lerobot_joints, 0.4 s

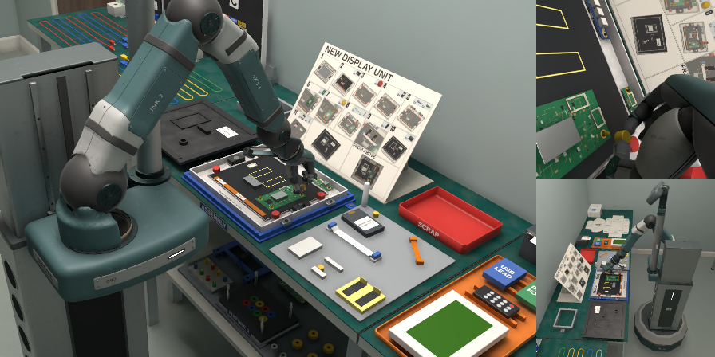R joints -94 34 116 -10 -24, 26 547 40, 24 9 -97, -38 93 -1, 3, tips 17 33 106, 18 58 108, 6 44 68. Torso joints 575. Base. Camera 985 -370 900, -65 54 -53, 62 79 4
{"j1.pos": -93.5, "j2.pos": 34.4, "j3.pos": 116.1, "j4.pos": -9.5, "j5.pos": -23.7, "grip.pos": 3, "thumb_x.pos": 17.5, "thumb_y.pos": 33.3, "thumb_z.pos": 106.3, "index_x.pos": 18.3, "index_y.pos": 58.0, "index_z.pos": 107.9, "middle_x.pos": 6.4, "middle_y.pos": 43.8, "middle_z.pos": 68.4, "t1.pos": 574.7, "forward.pos": 0.0, "left.pos": 0.0, "turn_left.pos": 0.0}

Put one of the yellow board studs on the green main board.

{"j1.pos": -94.2, "j2.pos": 34.8, "j3.pos": 115.6, "j4.pos": -9.7, "j5.pos": -23.2, "grip.pos": 0, "thumb_x.pos": 17.4, "thumb_y.pos": 34.3, "thumb_z.pos": 105.5, "index_x.pos": 18.4, "index_y.pos": 55.6, "index_z.pos": 106.8, "middle_x.pos": 6.3, "middle_y.pos": 43.8, "middle_z.pos": 68.9, "t1.pos": 574.7, "forward.pos": 0.0, "left.pos": 0.0, "turn_left.pos": 0.0}
